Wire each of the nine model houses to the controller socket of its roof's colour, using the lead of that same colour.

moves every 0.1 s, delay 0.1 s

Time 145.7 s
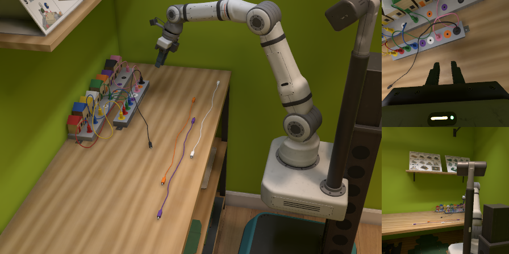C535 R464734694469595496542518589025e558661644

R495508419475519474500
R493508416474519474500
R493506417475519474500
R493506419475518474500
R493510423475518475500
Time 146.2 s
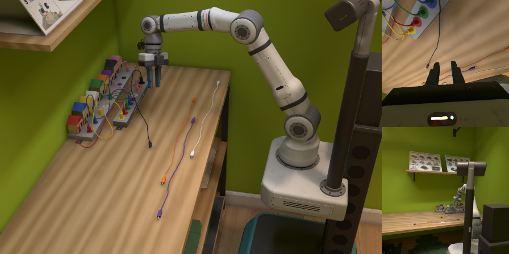C535 R461737654503592460577523560025e544668641

R493516429476518475500
R494526442478517477500
R495536455481515481500
R497541470486511486500
R499540480491507491500
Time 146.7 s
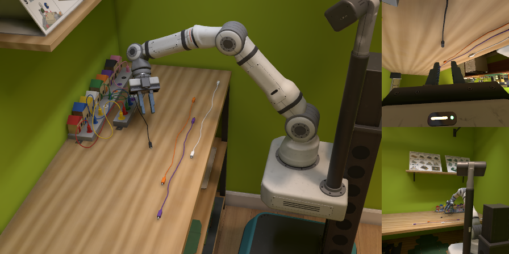C535 R458748622517565426596506527025e532678639

R500530489495503496500
R501519495
R501508498
hold
hold
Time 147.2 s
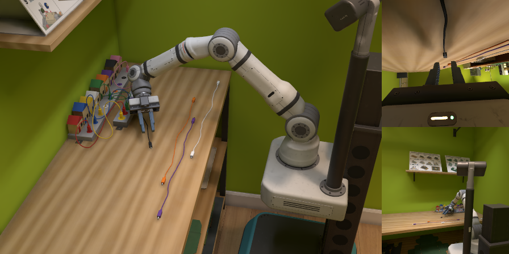C535 R458761617518557420598500521025e526683640

hold
hold
R501502495500500500493
R502505490
R504509482
R504512478
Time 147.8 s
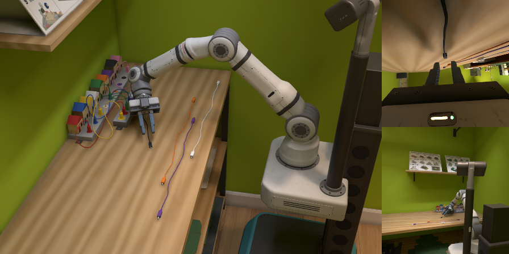C535 R458762615518557420598500521021e526683639

R504514481
R502514488
R501511495
R501507497
R501503499
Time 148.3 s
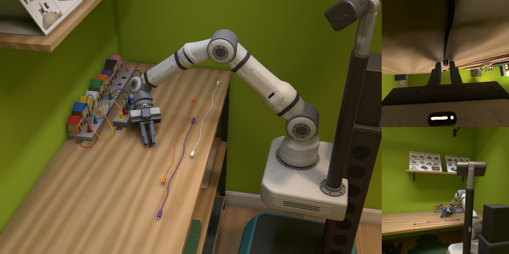C535 R459768607518557420598500521018e525683636

R501503499500500500482
hold
hold
R500503499
hold
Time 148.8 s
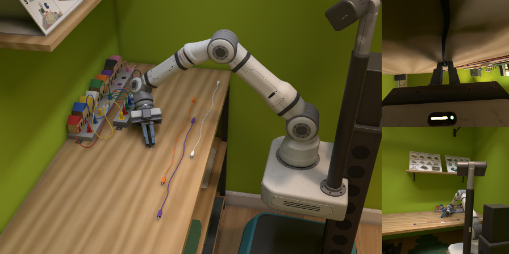C535 R460768607518557420598500522011e525683636

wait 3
R499498499
R499492500501500501500
R499480506502498503500
R499468514504496505500
R496461527508494508500
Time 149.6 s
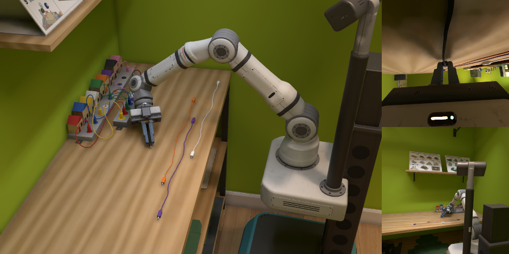C535 R459765608518558421597501522010e527682635

R494457538512491512500
R492456549515488515500
R490457553517487517500
R488460557518487518500
R487464561518486519500
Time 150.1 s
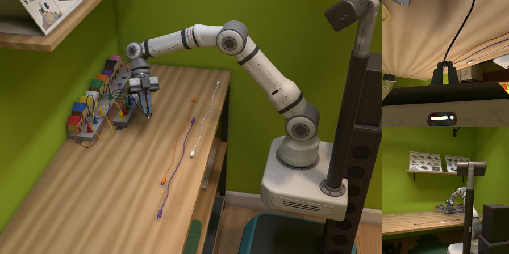C535 R456744628515577438591515540010e534675638

R486472566519486519500
R485482570519486519500
R483490574519486519500
R482496576519485519500
R481498577519485520500
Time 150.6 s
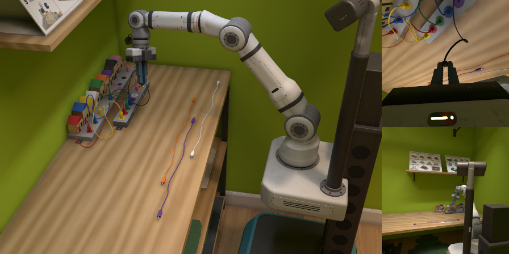C535 R449731661498595467571524566010e536675644

R481498577519485520500
R481497578519486520500
R481497577519486520500
R480499574519486520500
R479503569519486519500
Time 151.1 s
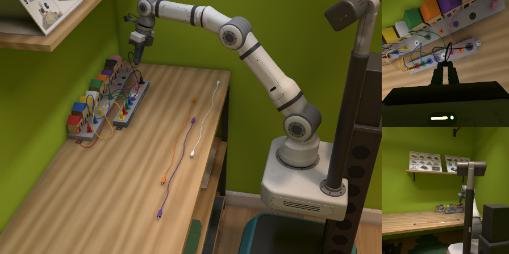C535 R440729700471596495544518588010e537679655

R477514557517487517500
R476527543514489515500
R474542527510493511500
R474551515506496507500
R478551506
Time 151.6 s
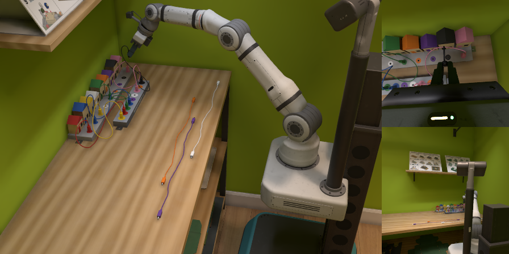C535 R430738726446584511522502598010e536686664

R485543503501499502500
R492528501
R496517500
hold
hold
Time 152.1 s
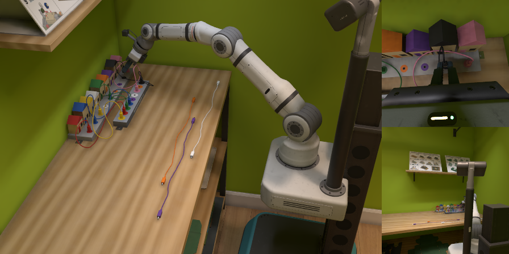C535 R423757728443582512520500598010e531694667

hold
R500500500
hold
R500502501
R500504501
R499507501
R499507500
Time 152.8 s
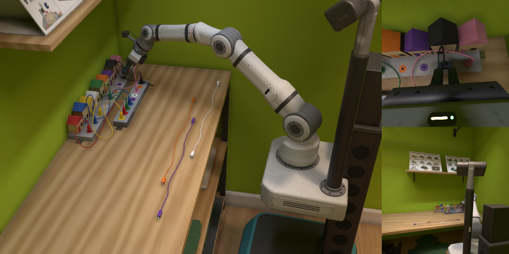C535 R423758728443582512520500598010e530694667

R500507500
R500506500
R500507500
R500509500
R501512500
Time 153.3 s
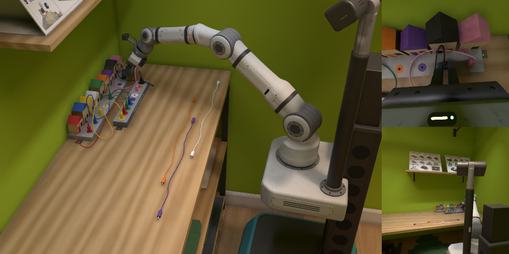C535 R422761728443581512520500598010e530695667

R500515500
R500516500
R500520500
R500519500
R500518500
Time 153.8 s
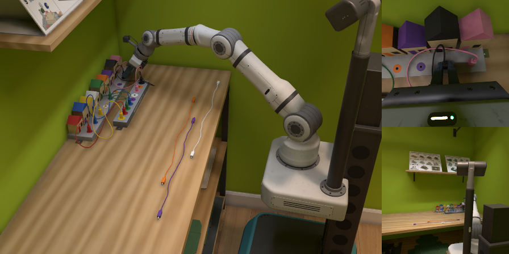C535 R423763728442580512520499598010e530695667

hold
hold
R500512500
R500506500
R500502500
R500499500
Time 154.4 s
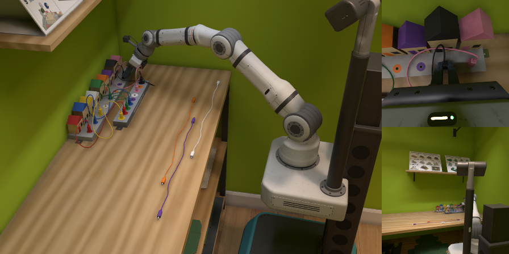C535 R422763728442581512520500598010e530695667

R501498500
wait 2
R501499500500500500512
R500500500
hold
R501499500
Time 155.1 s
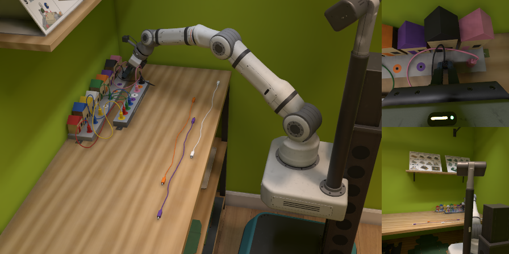C535 R422763728443582512520500598012e530695667

R504495500
R507490499
R515478497
R524467495
R533453494500499499500
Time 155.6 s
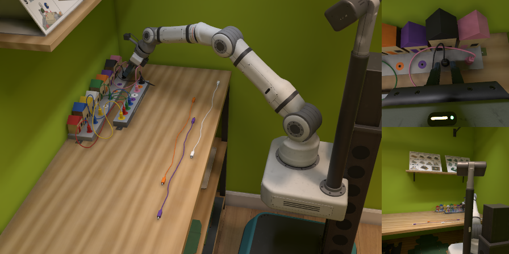C535 R425759727444582512520500598022e532692666

R538447492501498497503
R541449490505494492500
R543455486509488486500
R544470479514482478500
R545485472518477472500
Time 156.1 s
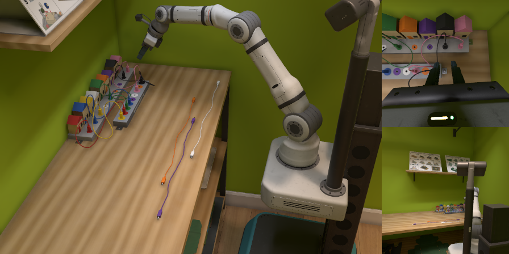C535 R444735723450586513511492599025e546674658

R545500464521475469500
R546510460521474468500
R545517458521474468500
R544520458521474468500
R543523459521474468500
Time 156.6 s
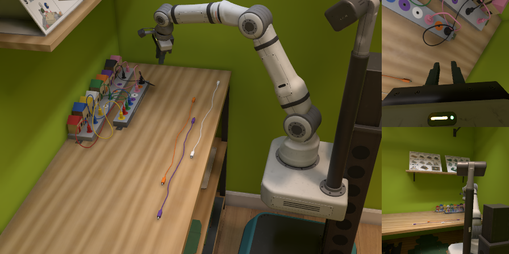C535 R466734705488595530460467586025e554663642

R543523459521474467500
R542522459521474467500
R540521460521474469500
R535523465519476472500
R530525471516480475500
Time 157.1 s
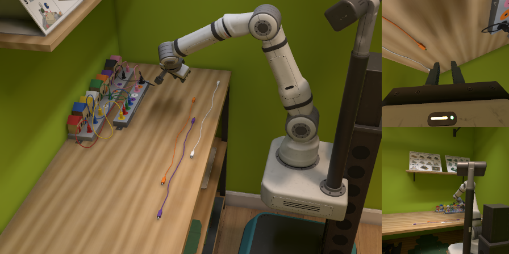C535 R487745684515576564413480545025e559658627

R521528481512485482500
R514529490508491488500
R508524498503496494500
R503517502
R501508502
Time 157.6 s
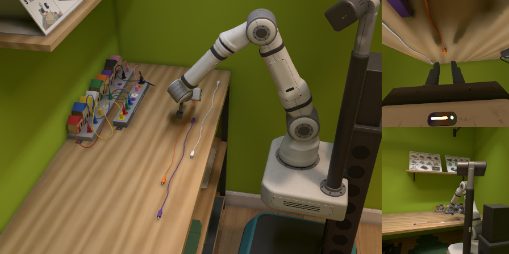C535 R497758676517557580402500521025e554660622

hold
hold
hold
R501502506500499500493
R502505512
R504510520500499501500
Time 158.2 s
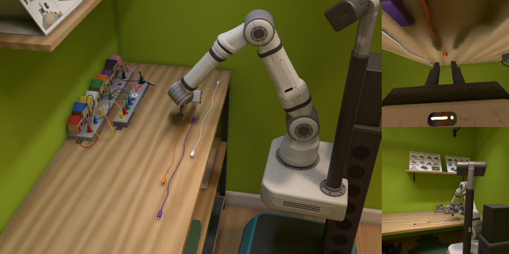C535 R497761677517557580402501520025e553660623

R504513523500499501500
R504514520
R502513512
R501511505
R500508502
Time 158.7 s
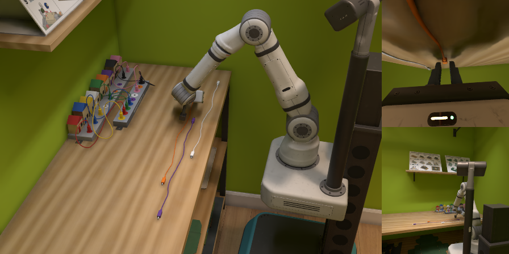C535 R499767686516558580402500519018e550662627

hold
hold
R500503501500499500482
hold
hold
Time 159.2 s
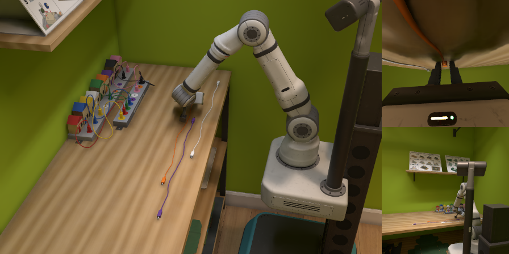C535 R499768686515557581402500519018e549663627

hold
R498503501
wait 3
R499498501
R498492501499500501500
R496481501498503503500
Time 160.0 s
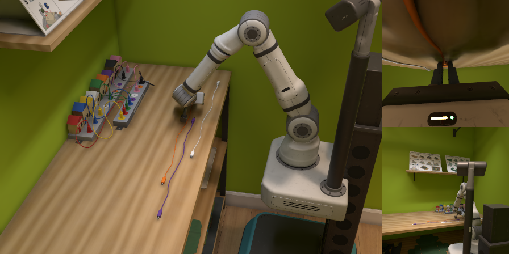C535 R500768686515557581402500518010e549663627

R491472501495506507500
R480467502491511513500
R470465503487516519500
R459465504483521524500
R452465505480524528500
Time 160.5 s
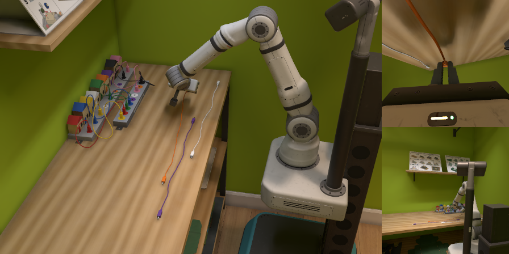C535 R492755687516568571407487533010e556659628

R449466506480524529500
R448467505480524529500
R446470506480524530500
R442473506479525531500
R439479508479526530500
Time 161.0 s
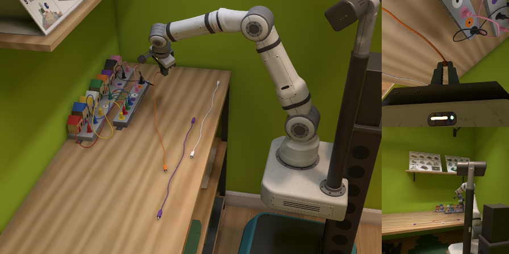C535 R467738690499592540443467575010e553662635

R437484508479525530500
R437491509480525530500
R441498509481524529500
R447512507483522526500
R454528507485518522500
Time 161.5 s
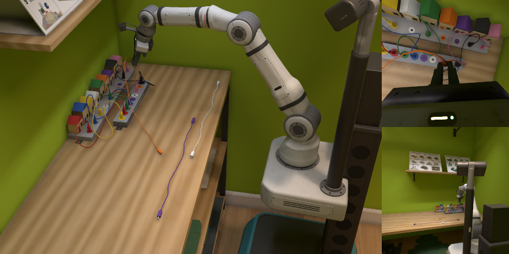C535 R436730695462591515497482598010e542671645

R463543505490513515500
R471552505494508509500
R480550503
R487542502499501502500
R493527500
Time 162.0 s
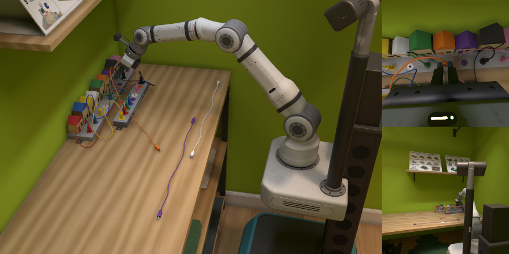C535 R418749698444582511519500598010e533681651

R497516499
R499507500
hold
hold
hold
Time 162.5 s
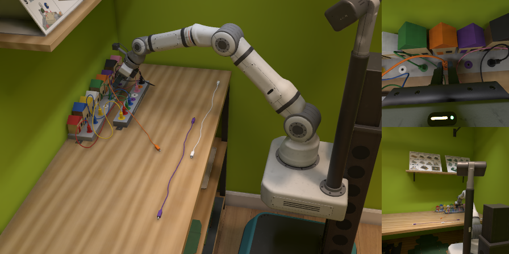C535 R416758699443582511520500598010e530684652

R502502499
R502505499
R502506499
R501505500
R500505500
